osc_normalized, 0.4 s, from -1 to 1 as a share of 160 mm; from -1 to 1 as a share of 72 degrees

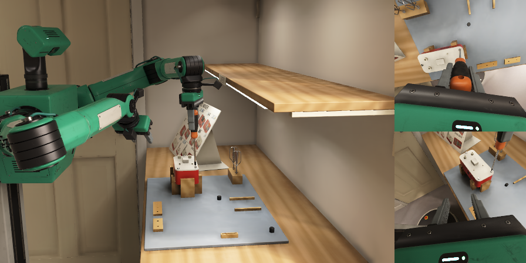R 420 -96 252, 20 74 -64, 96 -27 -1, 46. L 589 23 271, 3 0 -100, -30 -96 -1, 32. Base. Camera 594 -1499 577, 0 98 -21, 100 -1 -1

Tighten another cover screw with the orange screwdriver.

[-0.002, 0.000, 0.001, 0.000, 0.000, 0.000, 0.16, 0.003, -0.003, 0.001, -0.020, -0.002, 0.667, 0.59, 0.000, 0.000, 0.000]
